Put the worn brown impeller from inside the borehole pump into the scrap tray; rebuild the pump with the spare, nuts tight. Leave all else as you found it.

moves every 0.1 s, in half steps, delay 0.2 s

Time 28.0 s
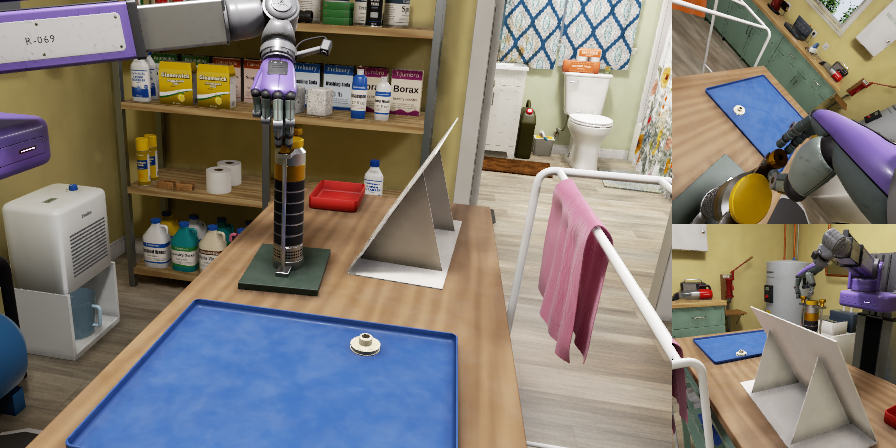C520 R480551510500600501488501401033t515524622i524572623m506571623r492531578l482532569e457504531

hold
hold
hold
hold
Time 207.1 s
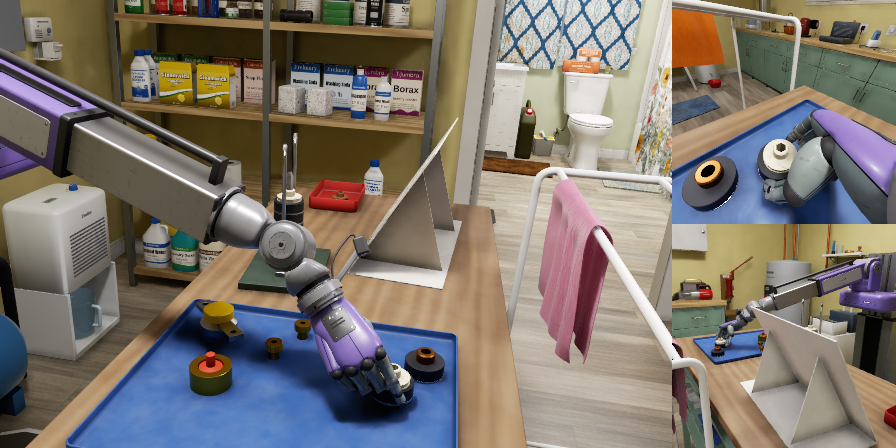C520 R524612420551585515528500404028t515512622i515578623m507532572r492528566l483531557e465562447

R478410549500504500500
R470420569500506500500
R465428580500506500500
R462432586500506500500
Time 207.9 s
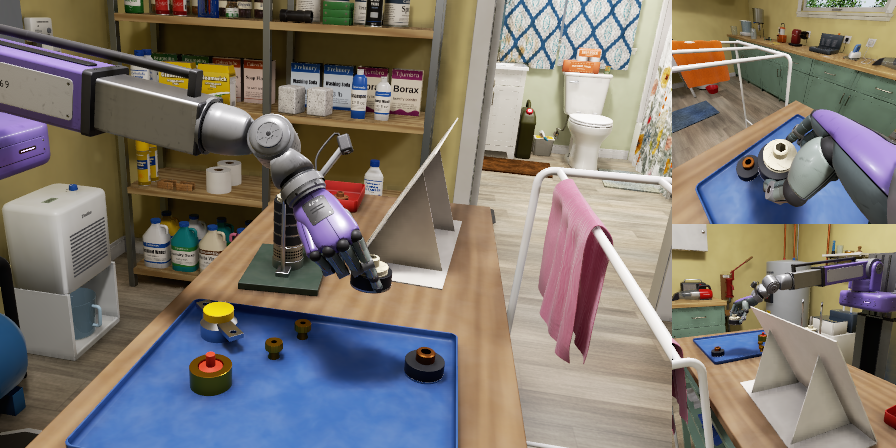C520 R514580444552585511522500402028t515512622i515578623m507533570r492528564l483531557e453535472

R464436584500504500500
R462434586500506500500
R464434584500506500500
R462434586500506500500
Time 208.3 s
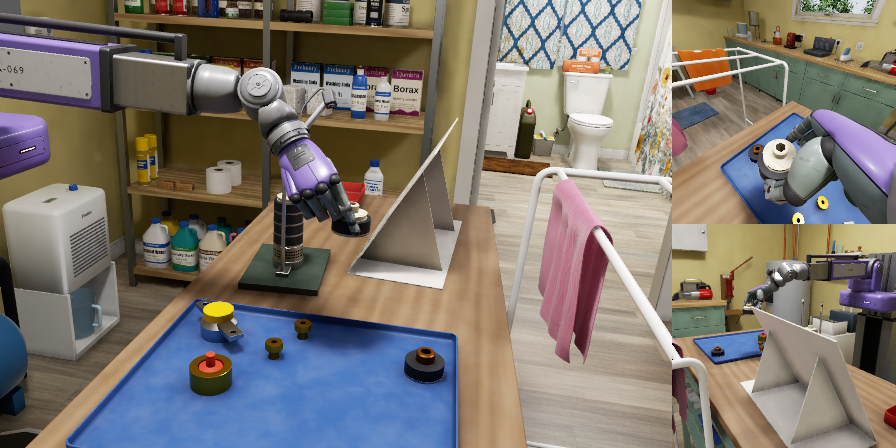C520 R506567461552585509518500402028t515512622i515578623m507533570r492528564l483531557e446524488

R462436586500506500500
R461440587503506500500
R461448590503506500500
R458460596500506500500
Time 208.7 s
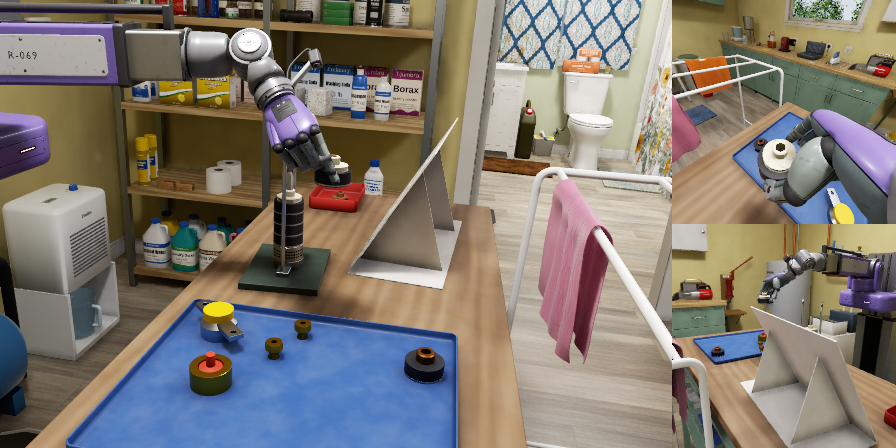C520 R499554479553585506513499401028t515512622i515578623m507533570r492528564l483531557e439514504

R458474601500506500500
R457488603500506500500
R457500603501506501500
R457508600501504501500
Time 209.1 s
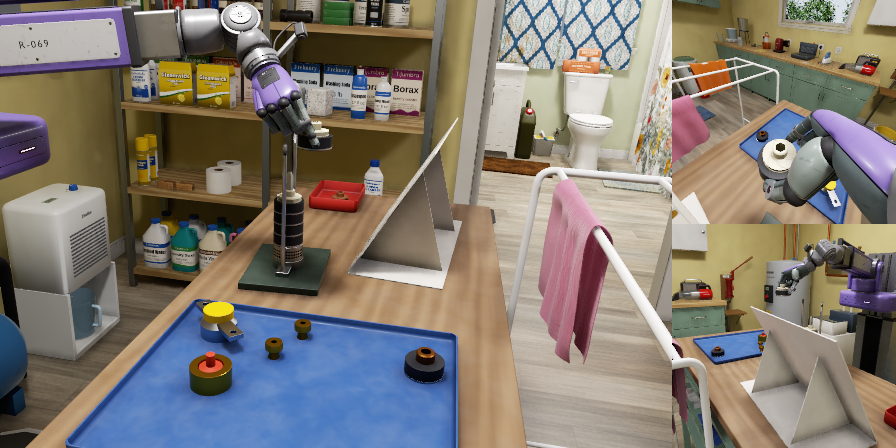C520 R490547499553585504509500400028t515512622i515578623m507533570r492528564l483531557e433509521

R461510590501504501500
R469508570501504501500
R478506546
R489504523
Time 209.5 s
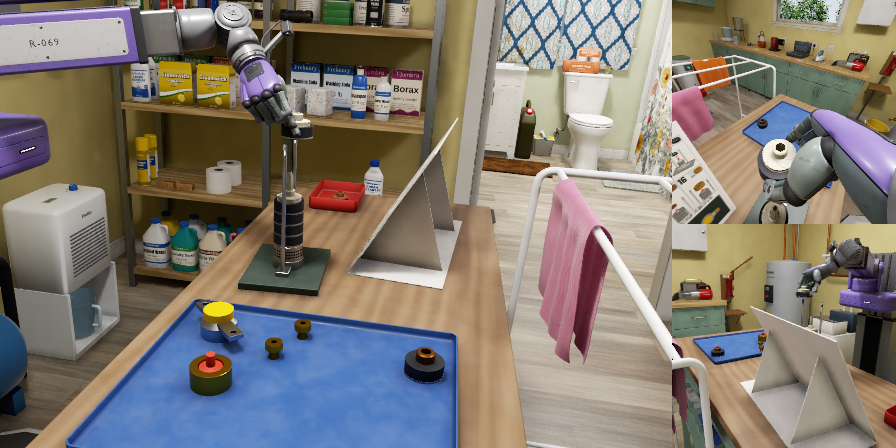C520 R482548518553585502505500400028t515512622i515578623m507533570r492528564l483531557e427510536

R496500507500500500500
hold
hold
hold
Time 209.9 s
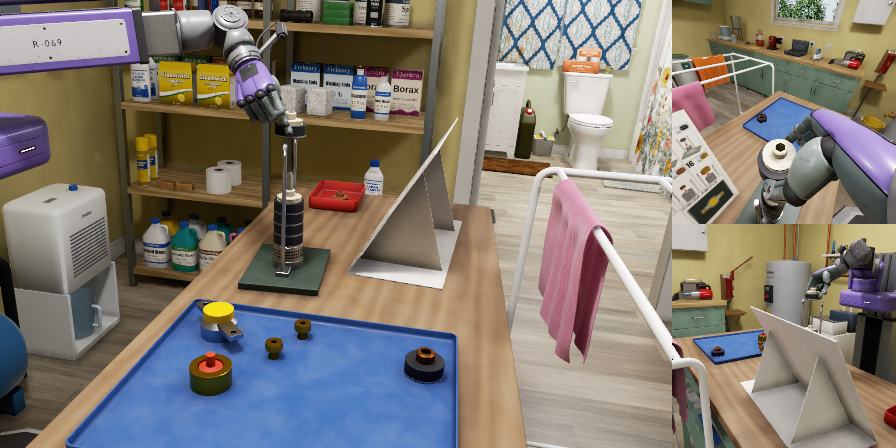C520 R480549523553585502504500400028t515512622i515578623m507533570r492528564l483531557e426511539

hold
hold
R498498496
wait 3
R499520499
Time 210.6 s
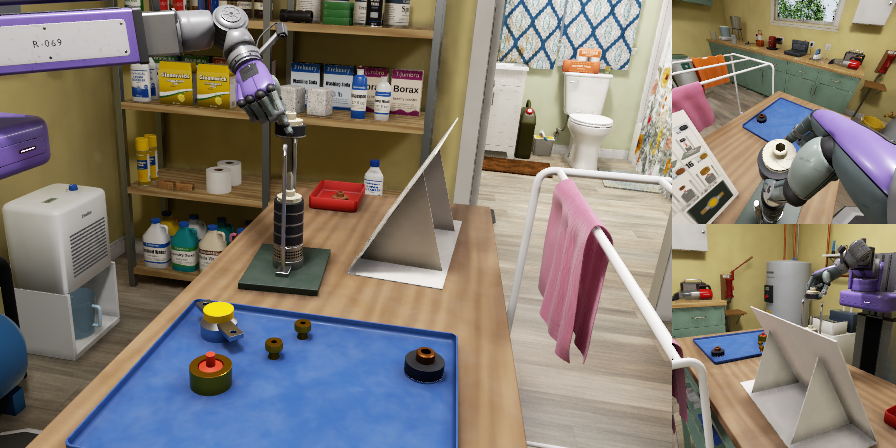C520 R480549522553585502504500400028t515512622i515578623m507533570r492528564l483531557e426511539

R499540499500498500500
R500558497500496500500
R500564497
R499564499
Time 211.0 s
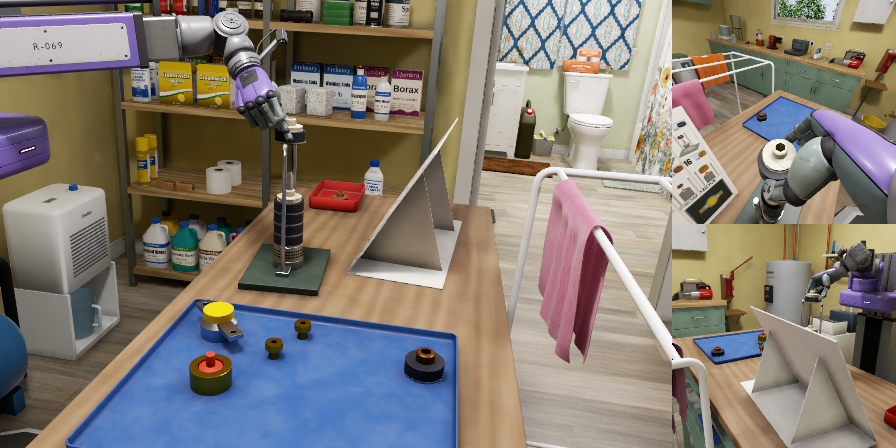C520 R480554522553585502505499400028t515512622i515578623m507533570r492528564l483531557e426517539

R499556499501498501500
R497548497
R497538497
R497530497
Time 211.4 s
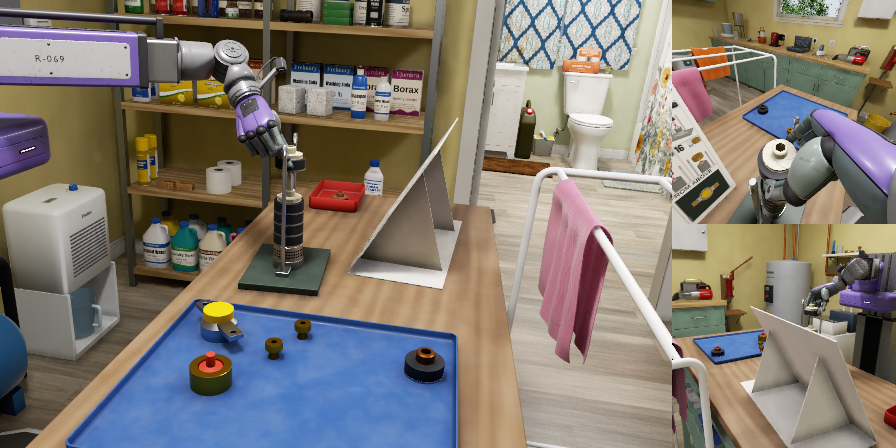C520 R481567522553585503507500400028t515512622i515578623m507533570r492528564l483531557e426526538

R499528499
R497530497
R497534497
R497530497
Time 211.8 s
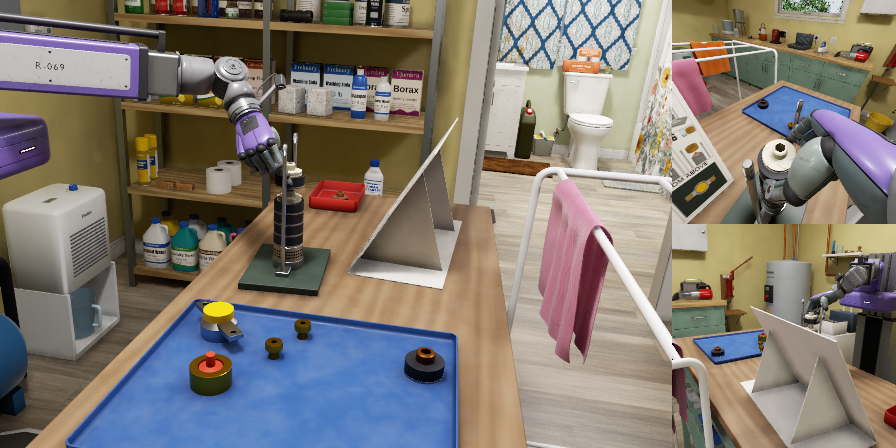C520 R480573522552585503507500400028t515512622i515578623m507533570r492528564l483531557e426530538

R500522497
R497512497
hold
R499500499t498511498
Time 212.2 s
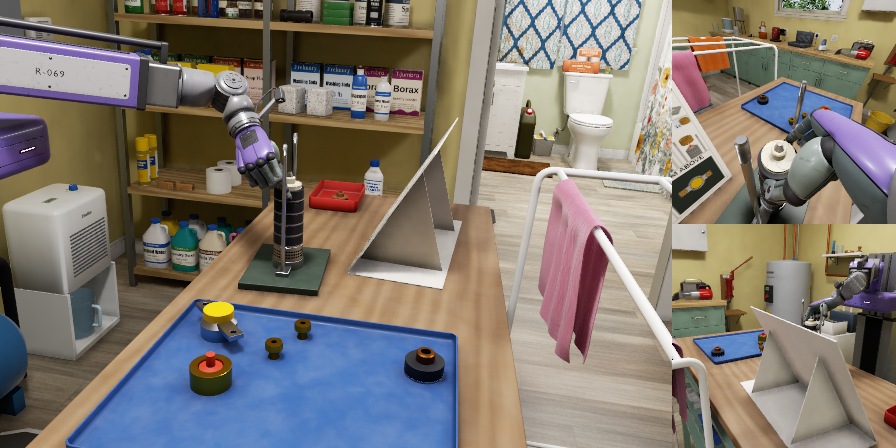C520 R480580522552585503507500400028t515512622i515578623m507533570r492528564l483531557e426536538

hold
hold
R499498499
hold
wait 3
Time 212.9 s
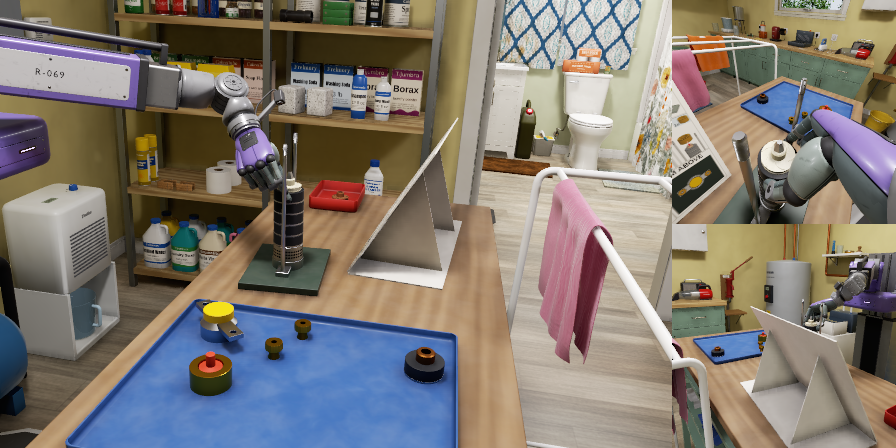C520 R480580522552585504507500400028t515512622i515579623m507533570r492528564l483531557e426536538

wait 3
R499500499500500497500t499508499i501490500r500500499
Rt500502500i500497500
R500500497500500497500t500499500i500501500r499500500l500500499
R500500497500500497500r499500500l500500499
R500500497500500497500t500499500r500500499l500500501
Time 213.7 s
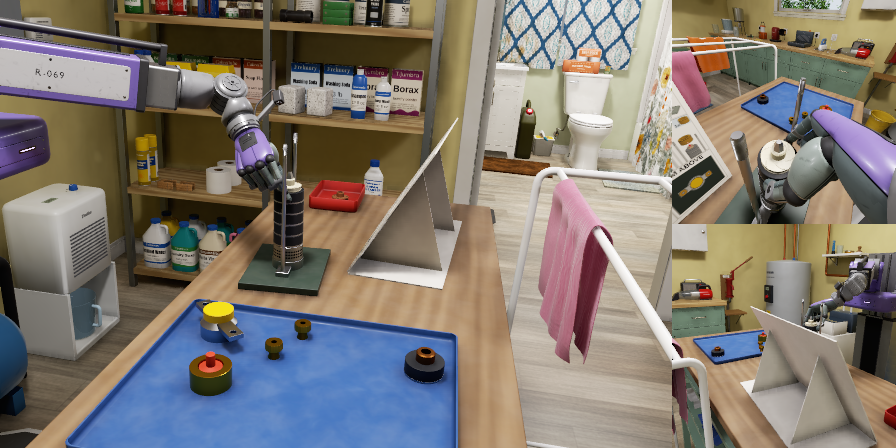C520 R480580522554584504507500400030t516511622i515580623m507533570r492528564l483531556e425536538

R499498499500500497500t500499500i500501500r501500500l500500501
R499484499t500496500i500503500
R499468499500500500500t500495499i500506499m500501506r500500503l500499504
R496454499500500503500t500498500m500502509r499501506l500500504
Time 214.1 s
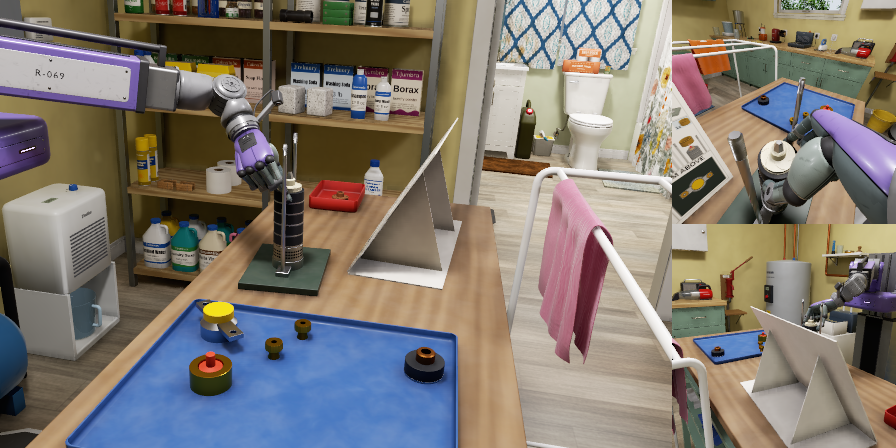C520 R480579522555583503507500400033t515510622i515582623m507533570r493528564l483531557e425536538

R490446499500500506500t500501500i500503500m500502509l500501507
R477442498m499502508r499502509l500501505
R466446498i500501500m499502507l500501508
R467458499m499501506r499502506
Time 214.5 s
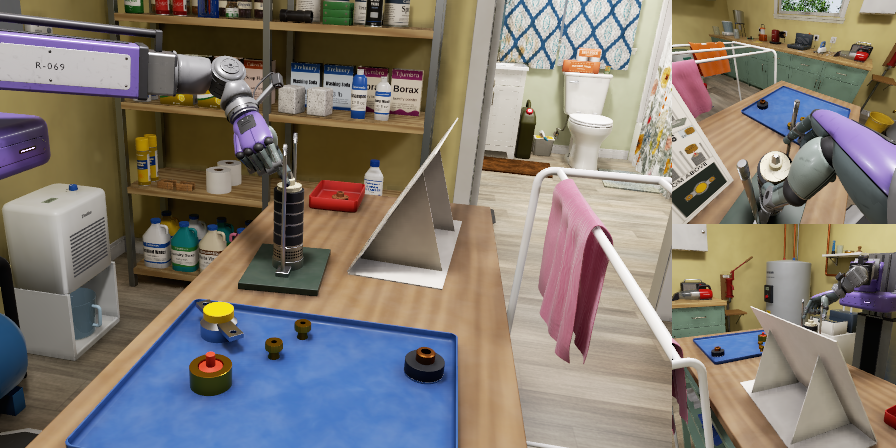C520 R478569522553585504507500400037t515508622i515586623m507535580r492530571l482531563e424527538

R474470498m500501503l500501506
R487486499m500501502l500501502
R494494497m500501502l500501502
hold
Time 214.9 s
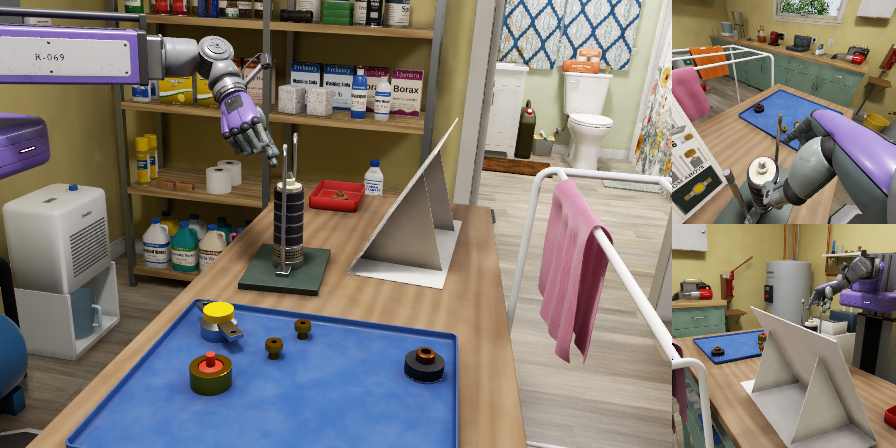C520 R473563522553585504507500400038t515508622i515587623m506536585r491531578l482532569e419522537

Rm500500501
hold
R499488499t500496500i500503500
R499468499i500504500
R500442497
R503416494
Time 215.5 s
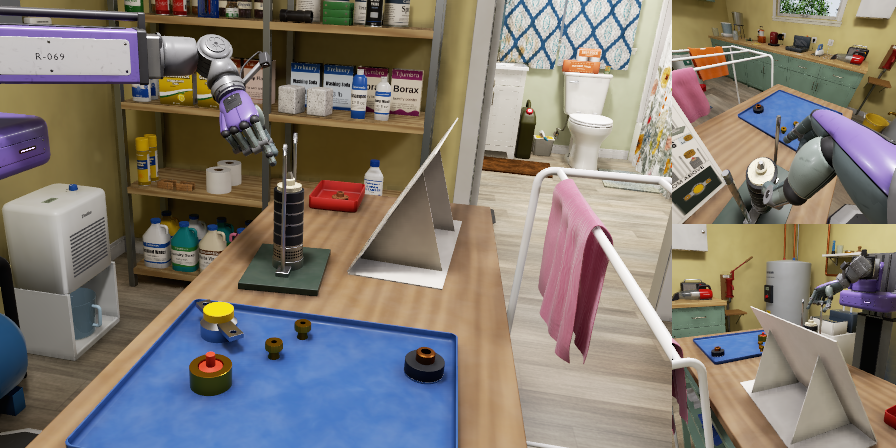C520 R473561522553585503507500400040t515507622i515588622m506536587r491532578l482532570e419520537

R516416474
R537436444
R553468418
R562492407
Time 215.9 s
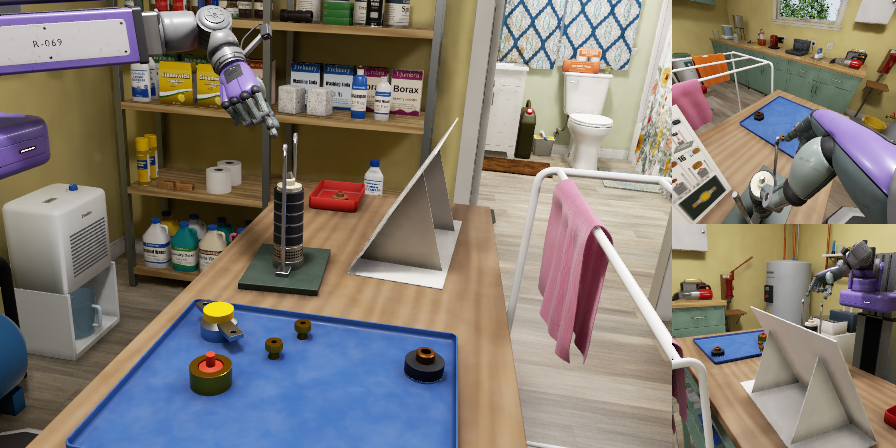C520 R475546519552585504507500400044t515505622i515590622m506536587r491532578l482532570e422508533

R563510402
R563520402
R562530407
R559542410
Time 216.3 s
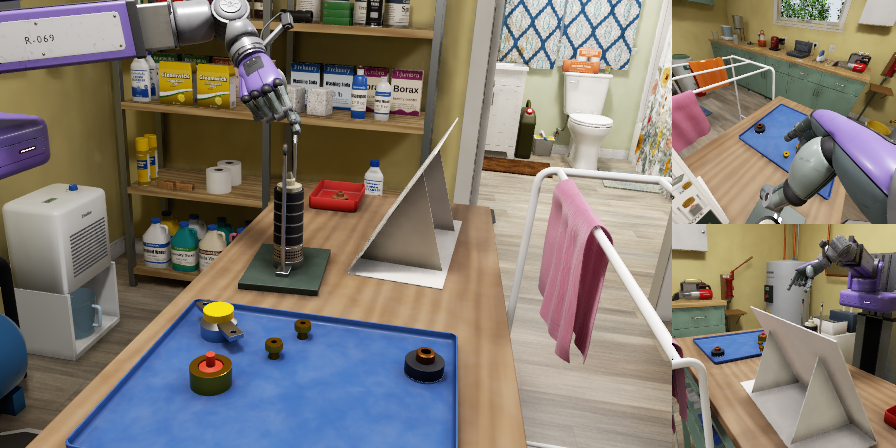C520 R486545503552585504507501400044t515505622i515590622m506536587r491532578l482532570e431507522

R556552413
R552562417
R551568421
R549572423
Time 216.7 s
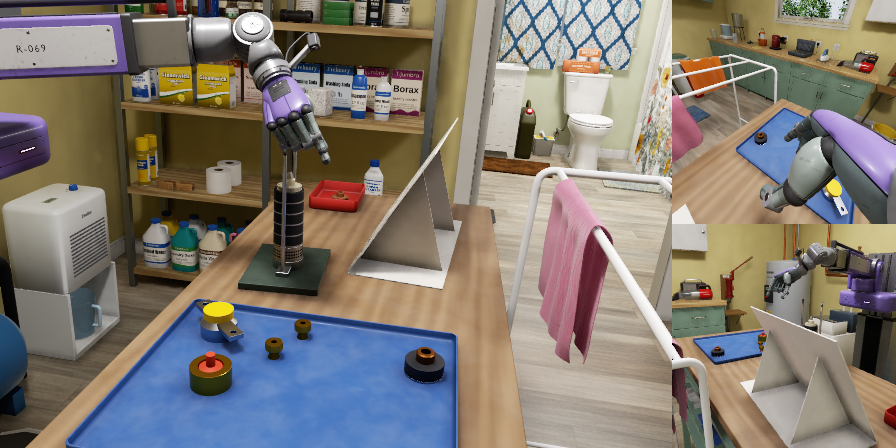C520 R500555483552585504507500400044t515505622i515591622m506536587r491532578l482532570e445516505

R549572423
R546572423
R548574424
R548574424499502499500
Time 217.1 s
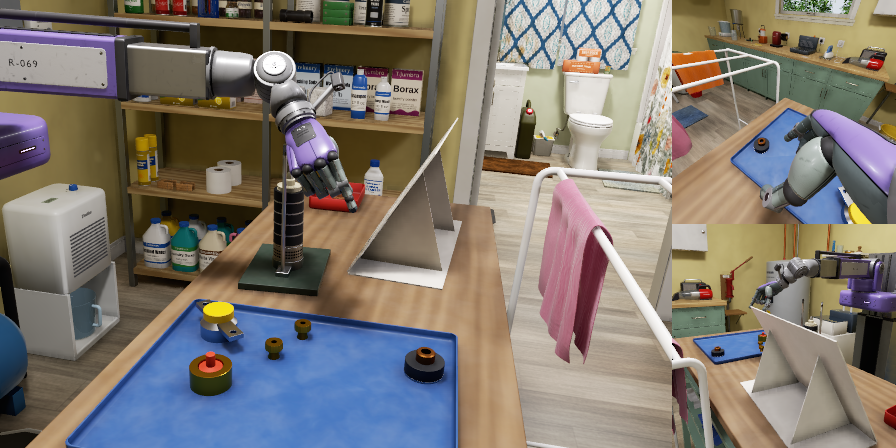C520 R511569468552585504507500400044t515505622i515591622m506536587r491532578l482532570e455529492

R549574423
R548572424
R548572427
R544568431
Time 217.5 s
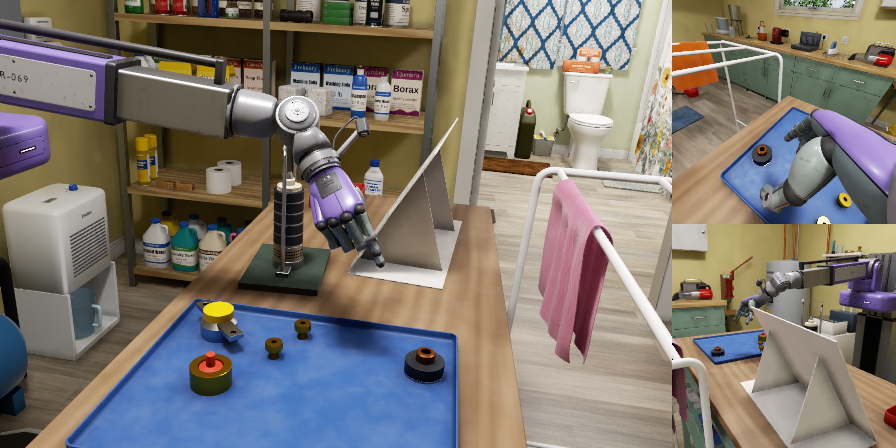C520 R521584452553585503506500400044t515505622i515591622m506536587r491532578l482532570e466542479

R535558440
R527542457
R515526473
R505510489
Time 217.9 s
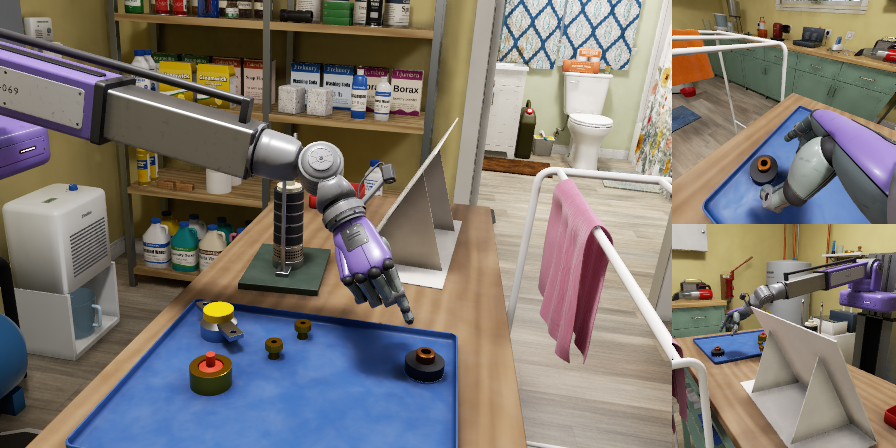C520 R530597439553585503506500400044t515505622i515591622m506536587r491532578l482532570e475552469

hold
hold
hold
hold
hold
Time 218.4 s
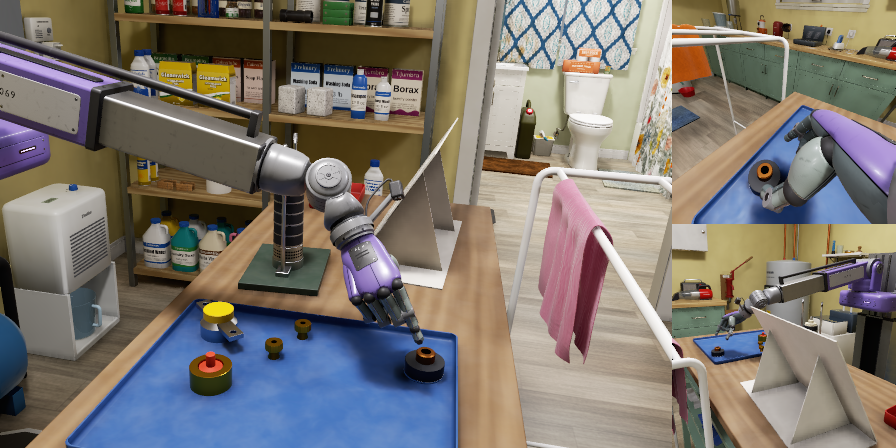C520 R531600437553585503506500400044t515505622i515591622m506536587r491532578l482532570e476554468

R497498500
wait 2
R504512501
R510528501
R517544502
R520552502
R518552501
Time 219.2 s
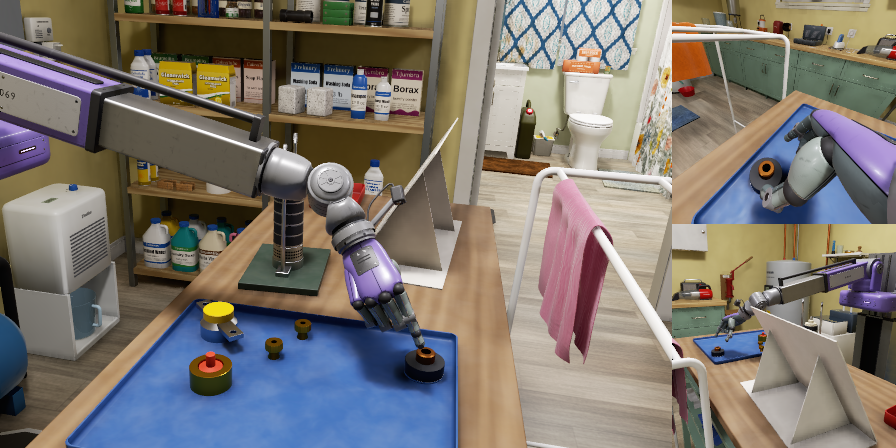C520 R533604437553585503506500400044t515505622i515591622m506536587r491532578l482532570e478558468

R511548500
R507536498
R503526500
R500512500
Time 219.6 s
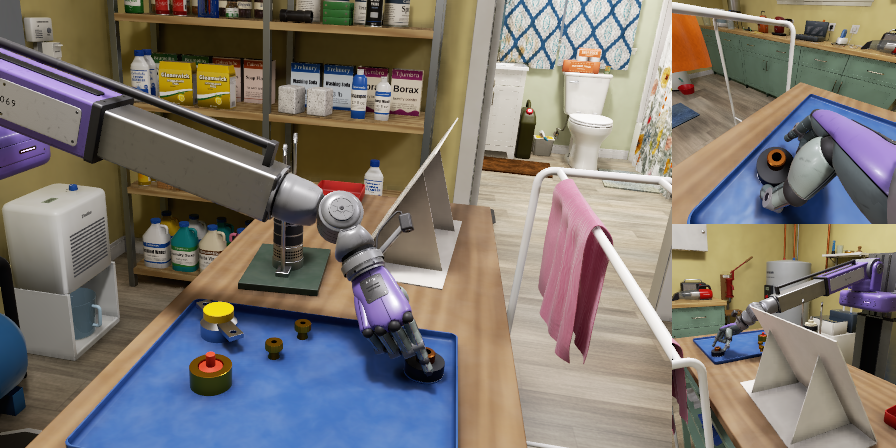C520 R537614437553585503506500400044t515505622i515591622m506536587r491532578l482532570e482567468

R497502500
hold
hold
hold
Rt500505500i500497501
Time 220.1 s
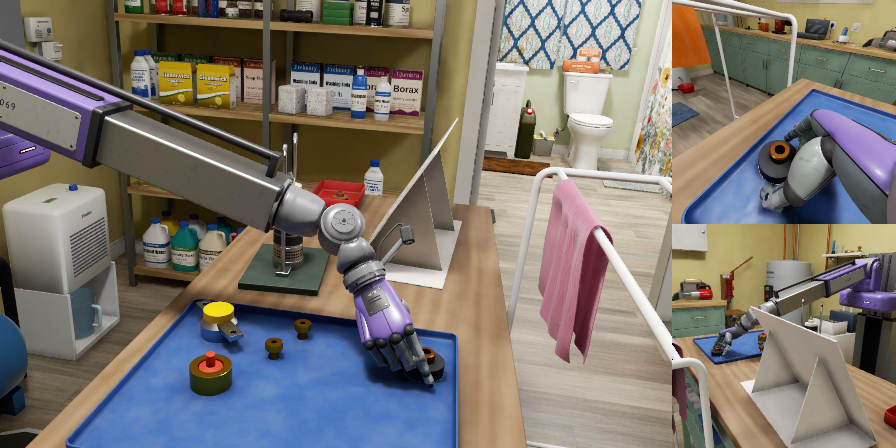C520 R537617437553585503506500400044t515505622i515590622m506536587r491532578l482532570e482569468

Rt500508500i500493501
Rt500511500i500490501
Ri500490501
Rt500506500i500495500
Rt500496500i500498500l500500501
Rt500501499i500493500m500499497r500499497l501499499
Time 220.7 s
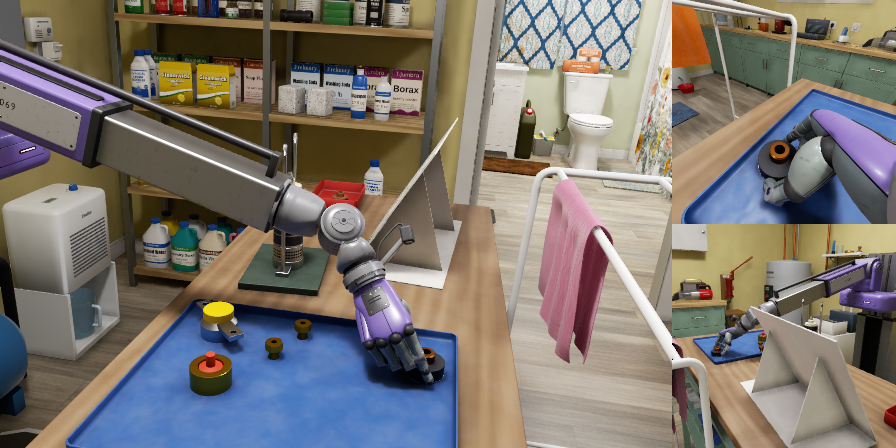C520 R537617437553585503506500400031t515513622i515582623m506536587r491532578l482532570e482569468

Rt500506499i500489500m500498496r501499496l501499496
Rt500509499m500498496
Rt501513498i501489499m500498496r500499496l502499496
Rm500498496r500499496l501500496
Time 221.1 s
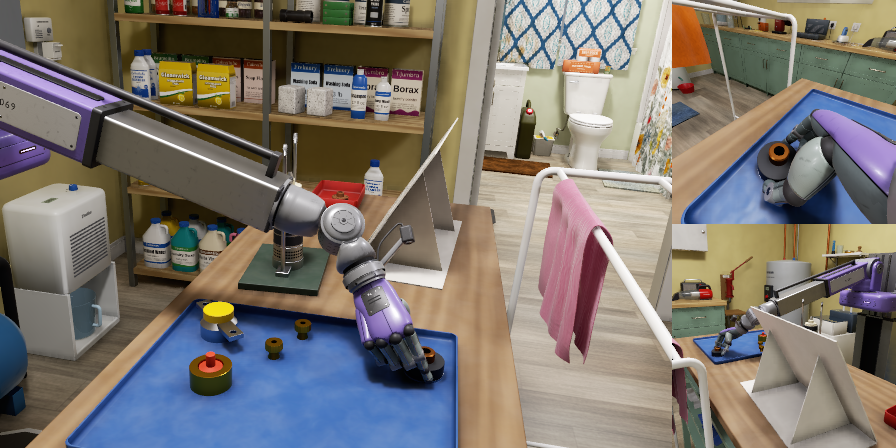C520 R537617437553585503506500400031t515511622i515579623m506535584r491531576l483531567e482569468

Rt500513498m500499496r500499496l501500496
Rt500511498m500499496r500499496l501499496
R499494499m501499496r500499496l501500496
R499478499i501488500m501499496r500499496
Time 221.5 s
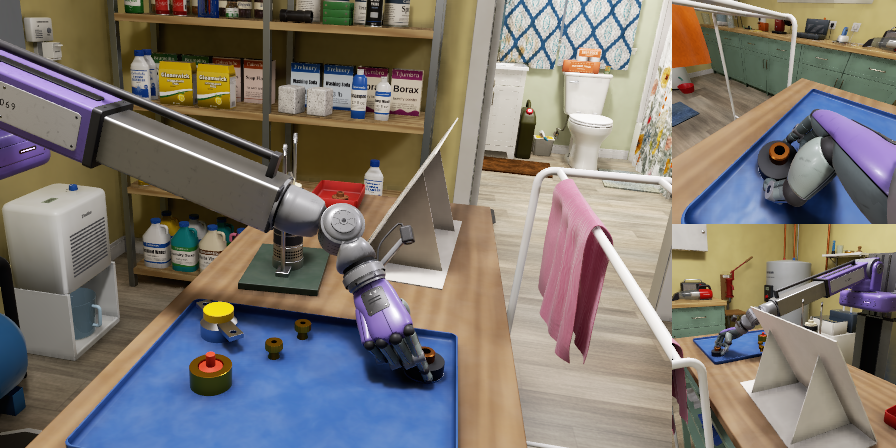C520 R537617437553585503506500400028t516513622i515579623m506533579r492530572l483531562e482569468

R497456500m500499496r500499496l500500498
R494428503m500499496r500500496l500500498
R492410509i501487499m500500496r500500496
R482402524
